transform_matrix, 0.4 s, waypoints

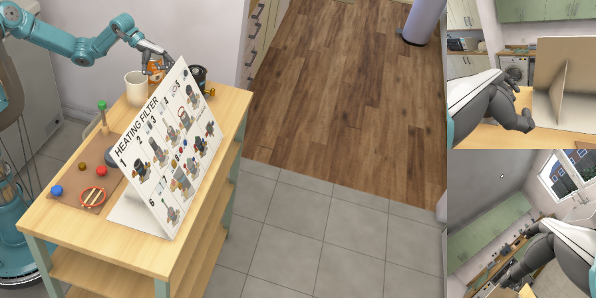R 415 -378 526, 66 75 -6, 75 -65 14, 96, tips 15 -12 123, 21 106 124, 4 106 125. L 573 420 184, 50 -44 -75, -74 -66 -11, 27, tips 16 -19 107, 16 -78 109, 7 -44 74. Base. Camera 1403 -599 1126, -33 63 -70, 84 53 8
right matrix: -0.072 0.750 0.658 0.415 0.137 -0.646 0.751 -0.378 0.988 0.144 -0.056 0.526; gripper: 0.096; thumb: 0.015 -0.012 0.123; index: 0.021 0.106 0.124; middle: 0.004 0.106 0.125
left matrix: 0.442 -0.745 0.501 0.573 -0.611 -0.658 -0.439 0.420 0.657 -0.112 -0.746 0.184; gripper: 0.027; thumb: 0.016 -0.019 0.107; index: 0.016 -0.078 0.109; middle: 0.007 -0.044 0.074
base: 0.000 0.000 0.000

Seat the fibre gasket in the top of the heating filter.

right matrix: -0.072 0.750 0.658 0.415 0.136 -0.646 0.751 -0.378 0.988 0.144 -0.056 0.526
left matrix: 0.347 -0.882 0.319 0.570 -0.814 -0.453 -0.365 0.267 0.466 -0.133 -0.875 0.170; gripper: 0.008; thumb: 0.017 -0.029 0.106; index: 0.018 -0.062 0.107
